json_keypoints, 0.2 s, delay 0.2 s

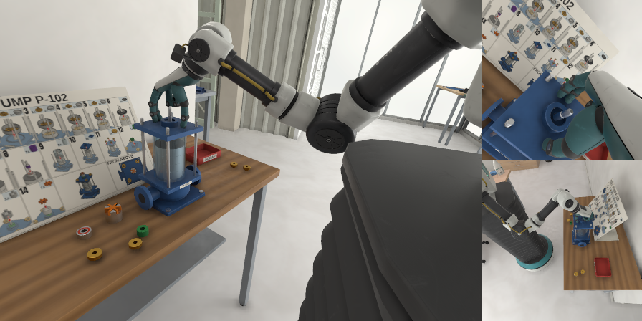R 516 -406 230, 1 0 -100, 98 -20 1, 65, tips 15 7 124, 24 87 126, 6 86 125, -10 40 66, -21 39 60. Base. Camera 218 204 435, 15 -90 -42, -97 -21 10
{"arm": {"points": [514.9, -406.6, 349.9, 474.1, -397.4, 229.7, 557.1, -414.7, 230.1], "thumb": [15.0, 6.7, 124.3], "index": [24.2, 86.5, 125.6], "middle": [6.2, 86.3, 124.9], "ring": [-9.7, 40.1, 66.0], "little": [-21.0, 38.7, 60.0]}, "base": [0.0, 0.0, 0.000]}

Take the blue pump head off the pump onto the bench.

{"arm": {"points": [514.3, -406.8, 347.0, 483.8, -400.3, 227.0, 545.3, -412.9, 227.1], "thumb": [15.1, 18.9, 124.3], "index": [23.5, 75.6, 125.6], "middle": [6.3, 74.6, 124.9], "ring": [-9.8, 40.0, 66.0], "little": [-20.7, 38.7, 60.0]}, "base": [-0.1, -0.1, 0.000]}
